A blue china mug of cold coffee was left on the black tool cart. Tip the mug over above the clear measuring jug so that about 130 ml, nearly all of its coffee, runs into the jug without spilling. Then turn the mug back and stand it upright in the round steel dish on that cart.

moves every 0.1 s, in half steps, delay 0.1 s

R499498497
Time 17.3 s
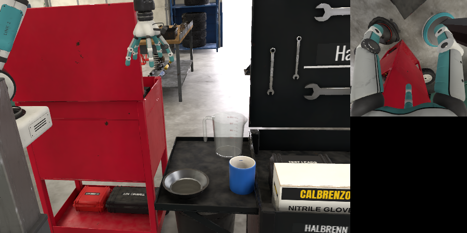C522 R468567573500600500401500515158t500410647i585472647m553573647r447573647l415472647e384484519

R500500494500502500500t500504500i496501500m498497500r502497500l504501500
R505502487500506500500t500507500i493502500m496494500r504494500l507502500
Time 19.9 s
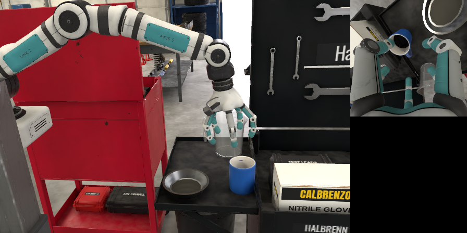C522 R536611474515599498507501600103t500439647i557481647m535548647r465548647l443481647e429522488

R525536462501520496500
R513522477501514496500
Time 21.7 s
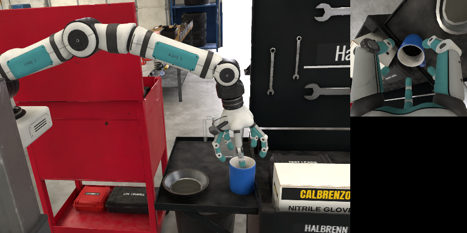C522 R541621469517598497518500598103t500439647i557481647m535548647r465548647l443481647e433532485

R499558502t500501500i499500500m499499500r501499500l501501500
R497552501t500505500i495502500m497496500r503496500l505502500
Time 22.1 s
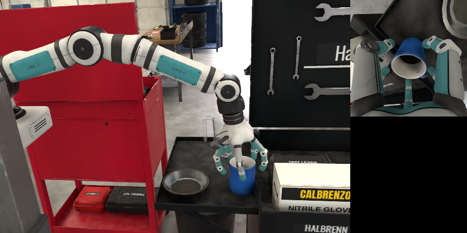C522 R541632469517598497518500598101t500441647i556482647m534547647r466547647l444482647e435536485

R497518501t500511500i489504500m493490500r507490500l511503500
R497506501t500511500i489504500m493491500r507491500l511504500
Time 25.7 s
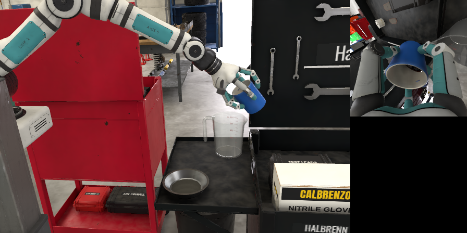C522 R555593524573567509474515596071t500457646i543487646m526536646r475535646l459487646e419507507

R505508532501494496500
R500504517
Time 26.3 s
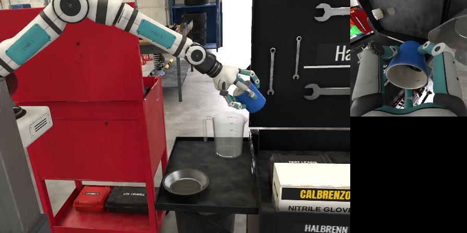C522 R557596531574566512472515595071t500457646i543487646m526535646r475535646l459487646e420509508

hold
hold
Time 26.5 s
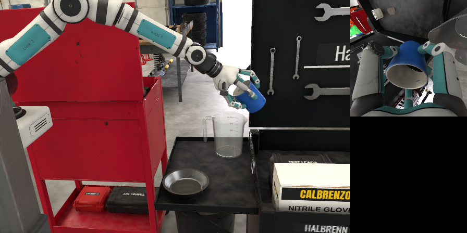C522 R557596531574566512471515595071t500457646i543487646m526536646r475535646l459487646e420509508

R494496498
hold
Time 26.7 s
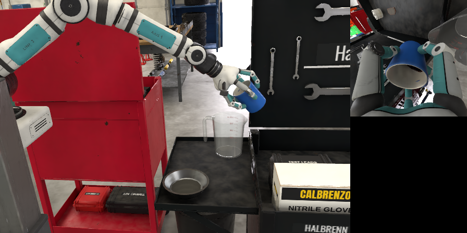C522 R557596531574566512471515595071t500457646i543487646m526536646r475535646l459487646e420509508

hold
hold
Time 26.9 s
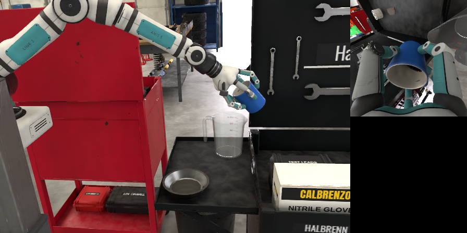C522 R557596531574566512471515595071t500457646i543487646m526536646r475535646l459487646e420509508

hold
hold
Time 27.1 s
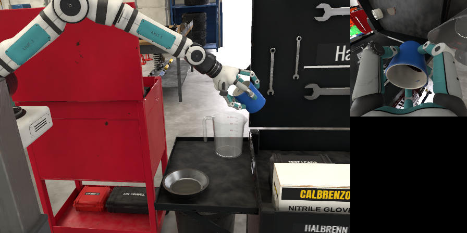C522 R557596530574566512471515595071t500457646i543487646m526536646r475535646l459487646e420509508

hold
hold
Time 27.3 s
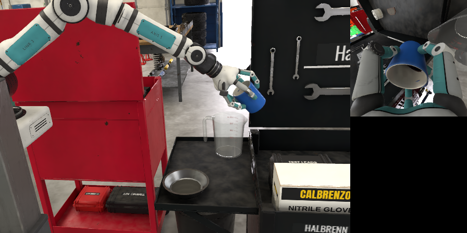C522 R557596530574566512471515595071t500457646i543487646m526536646r475535646l459487646e420509508

hold
R496498499500500496500
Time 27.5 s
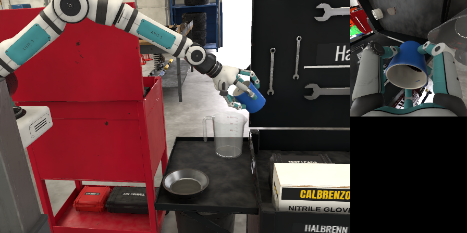C522 R557596530574566512471515595071t500457646i543487646m526536646r475535646l459487646e420509508

R496502499502498490500
R494506500502498484500
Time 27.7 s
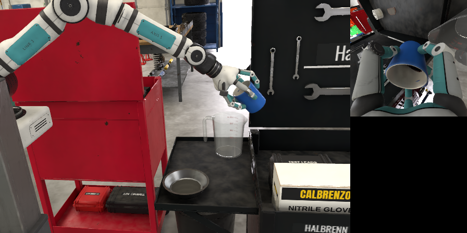C522 R557596530575565512472516595071t500457646i543487646m526536646r475535646l459487646e420509508

R494508498501500479500
R494508500504500478500
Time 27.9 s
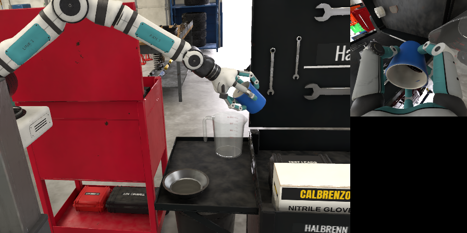C522 R557597530578561513472517594071t500457646i543487646m526536646r475535646l459487646e420508508

R494506500503500480500
R494504500502500482500
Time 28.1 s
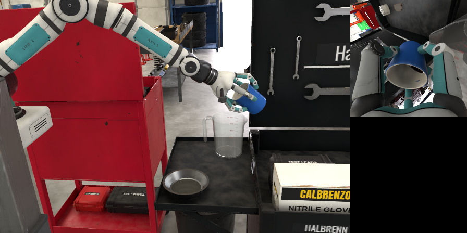C522 R557598530583554513473518595071t500457646i543487646m526536646r475535646l459487646e420509508

R494502500502500484500
R494504500501498485500
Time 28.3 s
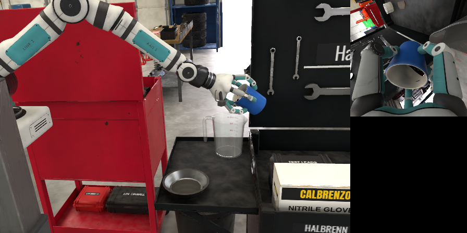C522 R557599530587548514474519595071t500457646i543487646m526536646r475535646l459487646e420509508

R494502498501498485500
R492502497503500486500
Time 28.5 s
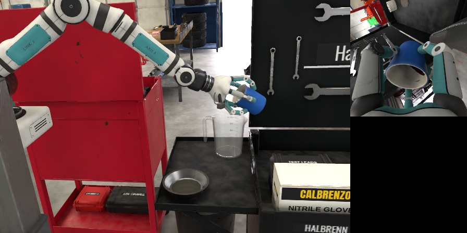C522 R556599531589542515475520595071t500457646i543487646m526536646r475535646l459487646e421510508

R494498498503500486500
R494498500501500485500
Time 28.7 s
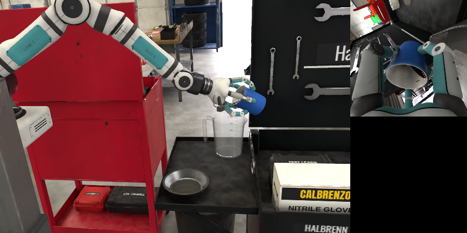C522 R556600530591539515476520595071t500457646i543487646m526536646r475535646l459487646e421510508

R494498500501500485500
R492498499501500485500
